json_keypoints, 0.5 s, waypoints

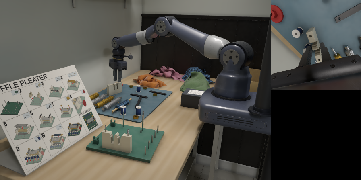R 722 -180 98, 6 -2 -100, -95 32 -7, 26. Base. Camera 5 1119 510, 40 -87 -31, -91 -42 2
{"arm": {"points": [714.5, -178.2, 217.5, 744.0, -187.5, 99.3, 700.6, -172.8, 96.2]}, "base": [0.0, 0.0, 0.000]}

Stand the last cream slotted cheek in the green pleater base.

{"arm": {"points": [721.7, -167.0, 213.9, 753.5, -176.8, 96.4, 710.2, -162.2, 92.4]}, "base": [0.1, -0.1, 0.000]}
